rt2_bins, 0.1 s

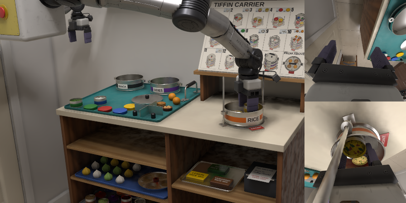R 474 -624 59, 0 0 -100, -62 -78 -1, 53. L 559 300 238, 0 0 -100, 0 -100 0, 94. Base. Camera -860 -1215 532, 76 58 -29, 60 -80 -5

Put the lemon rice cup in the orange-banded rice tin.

0 128 128 125 128 128 128 125 128 128 128 128 128 128 0 128 128 128
